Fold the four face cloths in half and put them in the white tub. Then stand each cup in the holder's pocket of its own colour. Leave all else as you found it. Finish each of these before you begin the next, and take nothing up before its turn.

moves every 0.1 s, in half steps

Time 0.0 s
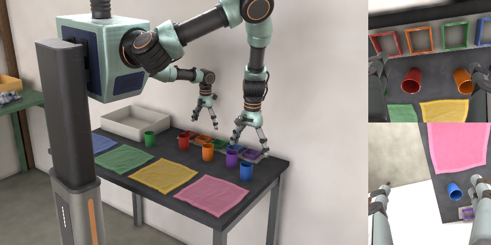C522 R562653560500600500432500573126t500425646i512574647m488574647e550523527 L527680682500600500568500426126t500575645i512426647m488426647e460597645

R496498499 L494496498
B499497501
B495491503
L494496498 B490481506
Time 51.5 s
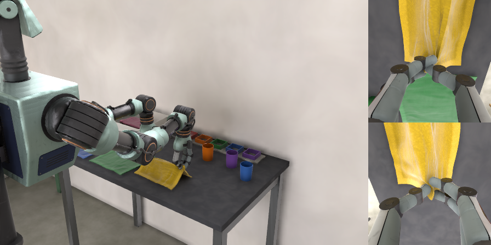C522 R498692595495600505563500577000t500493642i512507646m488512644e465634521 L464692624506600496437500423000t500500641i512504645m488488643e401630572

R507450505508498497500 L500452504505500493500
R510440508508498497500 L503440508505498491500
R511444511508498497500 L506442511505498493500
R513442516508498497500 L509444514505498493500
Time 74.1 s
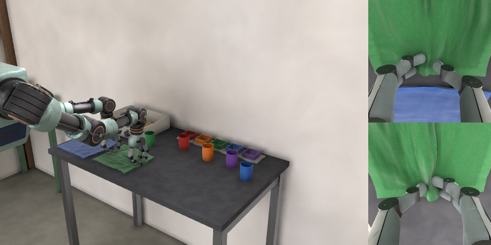C522 R447706632496600504563499577013t500487646i512511647m488524647e415636559 L413707660504600497436500423019t500514646i512486647m488470646e351632611

Rt500507499i500494499 Lt500495500i500506500
Lt500494499i500506499
Rt500501500i500494500m500499500 Lt500493499i500507499
Rt500501499i500494499 Lt500493499i500507499
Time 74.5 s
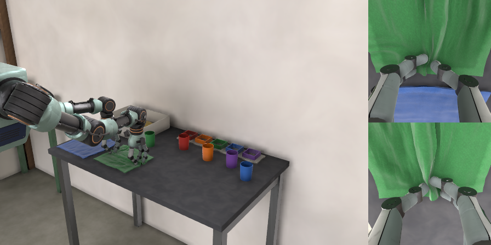C522 R447706632496600504563499577009t500490646i512508648m488525647e415636559 L413707660504600497436500423012t500509646i512490647m488470646e351632611

Ri500493499 Lt500498499i500507499
Rt500509497i500493497m500495499 Lt500500499i500505499
Rt500520490i500484492m500486496 Lt500487494i500511495m500509498
Rt500530482i500476486m500478491 Lt500476487i500519490m500518495
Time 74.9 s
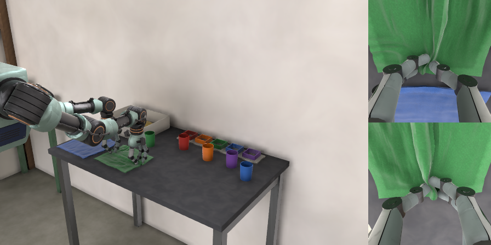C522 R447707632496600504563499577001t500494645i512507648m488517645e415636559 L413707661505600497436500423005t500506645i512492647m488475646e351632611

Rt500530480i500473485m500479491 Lt500469480i500525485m500524492
Rm500485494 Lt500473482i500526486m500518494
hold
Lt500478485
hold
Li500527486
hold
Lm500512496
R498500495 L495502496t500478485i500527485
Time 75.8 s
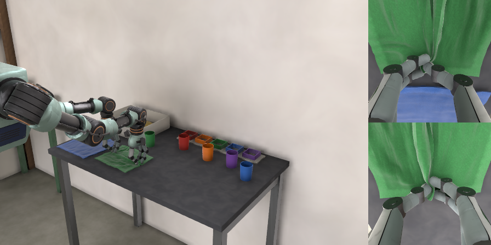C522 R447707632496600504563499577000t500495645i512508647m488513643e415636558 L413706660505600497436501423000t500498642i512492647m488485643e351632611

R498494495 L495494496
R498484495 L495486496m500513495
R500476496 L497476497i500527485
R501470496500500500500 L496470499500500500500t500480486i500520489m500514495
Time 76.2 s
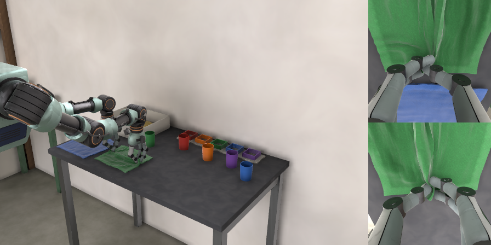C522 R447704632496600504563500577000t500495645i512507647m488513643e414637558 L413704660505600496436500423000t500495641i512500644m488484644e351634609

R501464496 L496464500
R501460498502500501500 L496462500
R503458499 L497458501498500499500t500479485i500520488m500515494
R503454499 L499454502499500497500i500521488
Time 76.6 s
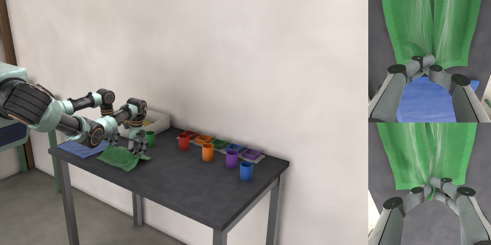C522 R447696632495600505563499577000t500495645i512507647m488513643e414637558 L413696660505600496436500423000t500495641i512500645m488484644e351634609

R504450501502500501500 L499450504501500496500
R505446504507500498500 L498448506504500495500
R508442507508498497500 L501446509505498493500
R509442510508498497500 L505442510505498493500m500516494
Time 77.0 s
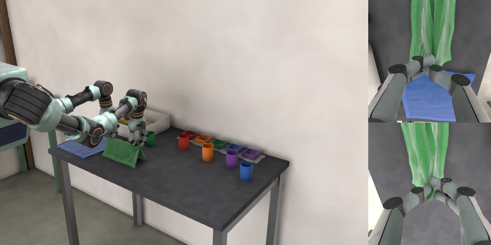C522 R449685634496600509563495578000t500495644i512508647m488513643e413637558 L414685662510599498437505422000t500495641i512500645m488484644e351635608

R512442513508498497500 L506444513505498493500
R514446514508498497500 L507444516507498494500
R516448515510498495500 L509450516507498492500
R515450517510498495500 L511452515507500492500
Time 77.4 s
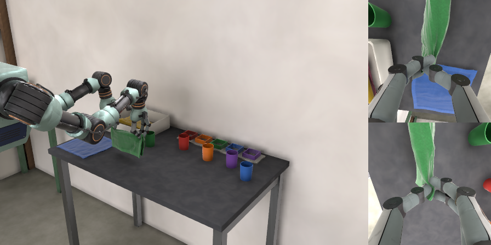C522 R452675638499599516562489578000t500495644i512508647m488513643e415634560 L417675665515599502438511422000t500495641i512500645m488484644e352633609

R516454519511498494500 L512454518510500491500
R517456522514498492500 L514456520511500489500
R520458525514498491500 L517458524511498489500
R522460526514498492500 L518460526511498489500
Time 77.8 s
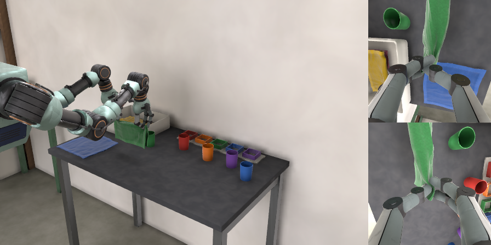C522 R456666643504597525560478577000t500495644i512508647m488513644e416631561 L421666671522597510440522423000t500495641i512500645m488484644e352631610

R522464526512500492500 L519464529511500489500
R522466528512500492500 L520468527511500489500
R520472527511498494500 L518472526510500491500
R520474525511498494500m500486494 L518474526509500493500
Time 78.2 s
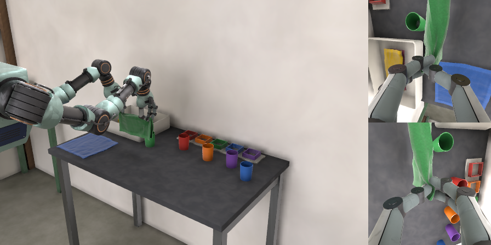C522 R461660650508594532558469576000t500495644i512508648m488513644e419627563 L425660677529594516442531425000t500495641i512500645m488484644e353628613

R518478520508500495500 L515478521507500494500
R515482517508500497500 L512480518507500494500
R511484515508498497500 L511484515507500494500
R508488512506498496500 L508488512504500495500
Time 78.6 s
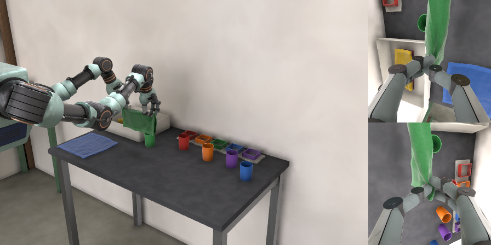C522 R464656654511592537556463574000t500495644i512508648m488513644e421624564 L429656681533592520443537426000t500495641i512500645m488484644e354624615

R504492506
L500496500
Rt500527482
hold
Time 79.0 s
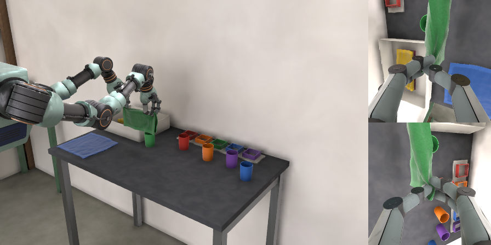C522 R465656655511592538556462574000t500495644i512508648m488513644e421623564 L429656682534592521444537426000t500495641i512500645m488484644e354623616

hold
hold
L496498499
hold
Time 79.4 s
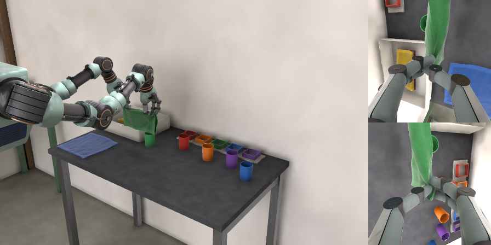C522 R465656655511592538556462574000t500495644i512508648m488513644e421623564 L429656682534592521444537426000t500495641i512500645m488484644e354623616

hold
hold
hold
hold
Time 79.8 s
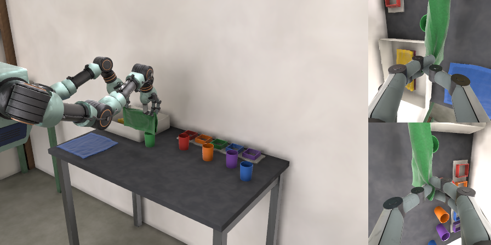C522 R465656655511592538556462574000t500495644i512508648m488513644e421623564 L429656682534592521444537426000t500495641i512500645m488484644e354623616

hold
hold
hold
hold
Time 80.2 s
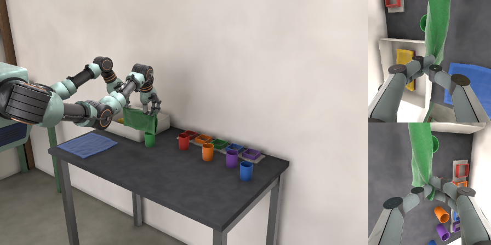C522 R465656655511592538556463574000t500495644i512508648m488513644e421623564 L429656682534592521444537426000t500495641i512500645m488484644e354623616

hold
hold
hold
hold
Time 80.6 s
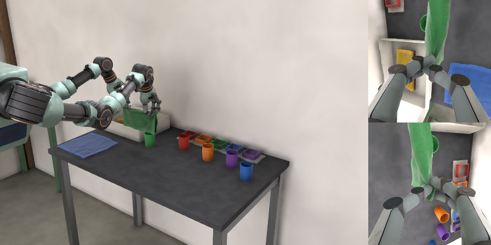C522 R465656655511592538556462574000t500495644i512508648m488513644e421623564 L429656682534592521444537426000t500495641i512500645m488484644e354623616

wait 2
B501501500
B505506500
B513515500
B521524500
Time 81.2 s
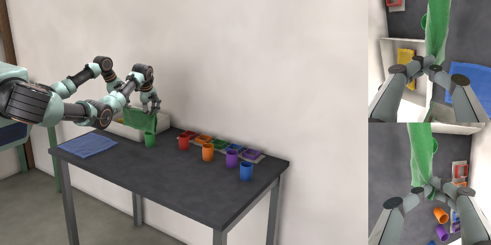C522 R464656657511592539556462574000t500495644i512508648m488513644e421623568 L429655684533592521444537426000t500495641i512500645m488484644e353623619

B528533500
B534540500
B540546499
B542548499
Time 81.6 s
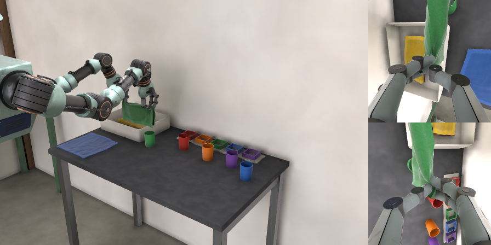C522 R460656679511592538556462574000t500495644i512508648m488513644e416622589 L424656706534592521444537426000t500495641i512500645m488484644e349622640

B543549499
R500496494 B542549500
B542549500
B538545500
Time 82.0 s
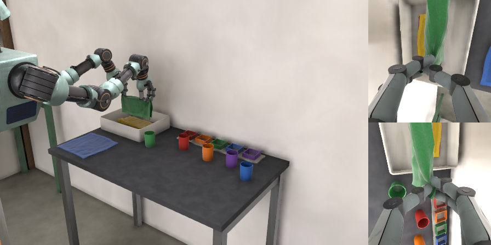C522 R455656706511592538556462574000t500495644i512508648m488513644e411623615 L419656733534592521443537426000t500495641i512500645m488484644e343623667

B534539500
B527532500
B521524499
B512514499
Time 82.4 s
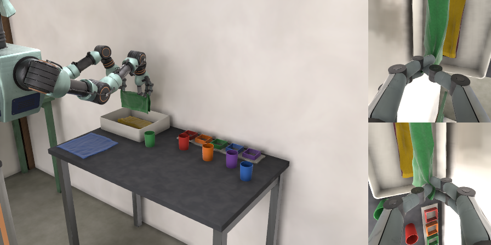C522 R450656725511592538556463574000t500495644i512508648m488513644e407623634 L415656752534592520443537426000t500495641i512500645m488484644e339623685

hold
hold
hold
hold
